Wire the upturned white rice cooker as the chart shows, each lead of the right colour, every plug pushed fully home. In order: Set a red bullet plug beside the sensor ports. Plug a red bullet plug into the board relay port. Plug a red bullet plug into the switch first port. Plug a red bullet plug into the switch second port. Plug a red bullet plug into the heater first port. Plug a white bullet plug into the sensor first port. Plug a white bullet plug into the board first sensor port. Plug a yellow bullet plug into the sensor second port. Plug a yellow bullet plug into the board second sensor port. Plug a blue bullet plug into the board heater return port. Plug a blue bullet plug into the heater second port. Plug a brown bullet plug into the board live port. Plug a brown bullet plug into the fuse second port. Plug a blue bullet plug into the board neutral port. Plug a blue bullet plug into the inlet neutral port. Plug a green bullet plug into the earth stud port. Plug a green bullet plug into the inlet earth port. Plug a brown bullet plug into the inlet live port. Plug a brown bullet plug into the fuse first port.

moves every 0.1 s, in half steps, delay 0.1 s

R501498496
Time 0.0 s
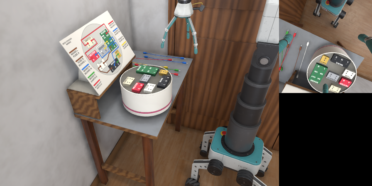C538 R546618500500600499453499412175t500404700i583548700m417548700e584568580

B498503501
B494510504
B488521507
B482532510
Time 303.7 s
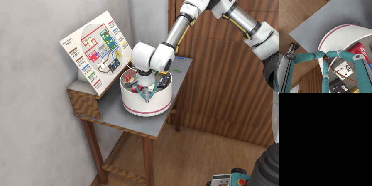C538 R500660449500595532497468595008t500490699i507504698m489507699e568554477

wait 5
R503470499t500510497i492496497m512488494
R502438501500496500500
R504400514496478501500t500509497i493497497m511488494
R507382534492456499500m511489495e562470559
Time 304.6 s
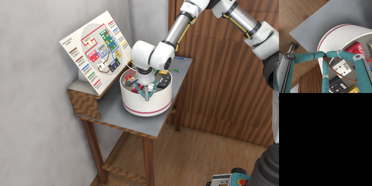C538 R500657449500595532497468595008t500490699i507504698m488506699e569553477

R520394572492430499500i494497498
R531422601491418501500i493497498
R537472603493426502500t500511496i491496497m513488494
R532512587495446503500t500512496i490494496m515487493
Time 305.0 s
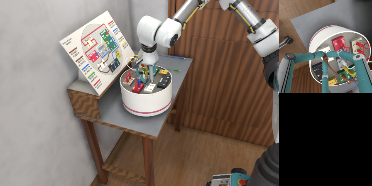C538 R502640458491596526466472590009t500490699i507504698m488506699e582549491

R519538551t500513495i489494495m516487492e533532560
R508542522t500509497i495497498m511490495
R499528502503496499500
Ri496497498
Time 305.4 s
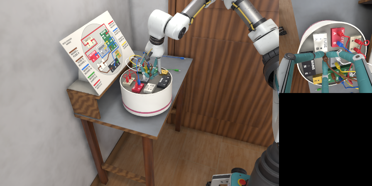C538 R506644470484597520446474580008t500490699i507504698m488506699e591554505

hold
hold
hold
R501500496498500499500
R501504496496500499500
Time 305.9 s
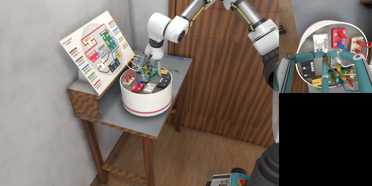C538 R505645470484596521446474580009t500490699i507504698m488506699e591554505

R502506494494500498500
R504508495495500496500
R504510495
R506510496498500499500
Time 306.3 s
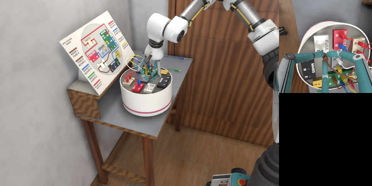C538 R506647469485597519445476580009t500490699i507504698m488506699e590556505

R504512495
R503510497
R503510497
R501510498
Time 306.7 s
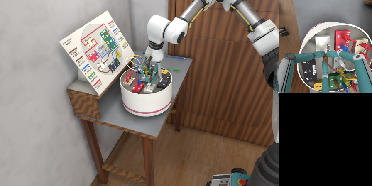C538 R506649469486597518445477581009t500490699i507504698m488506699e590557506

R503508499i496497499m512490495
R501508498
hold
Rt499511497i494496498m513488494
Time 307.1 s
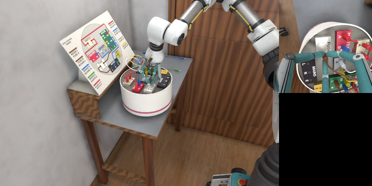C538 R506650469486597518445477581009t500490699i508504698m489506699e590557506

Rt499512496i492495497m515487493
Rt499513495i490494496m516486492
Rt499513495i491494496
Rt499512495m515486492
R503502499t499519492i482489491m523481487
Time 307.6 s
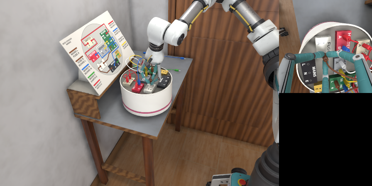C538 R506651469486597518445477581008t500490699i507504698m489506699e589557506

Rt499523491i478487489m527479485
R503502499t499523491i478487489m528478485
R501504498t499523490m528478484
R501506498t499523490
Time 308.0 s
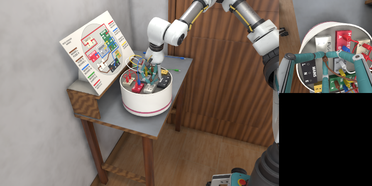C538 R506651469486597518445477581006t500491698i506503697m489506698e590557507

R501508498
R501508498t499522491i480487490m527478485
hold
R503504499
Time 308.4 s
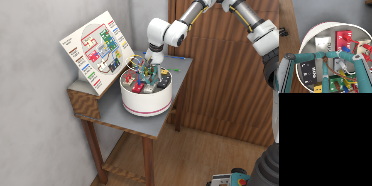C538 R506651469486597518445477581006t500491698i506504697m489506698e589558507

hold
hold
R503502499t499511496i490493496m514488494
R503500497t500500501i500500501m500500501
Rt500499500i501500500m499500500
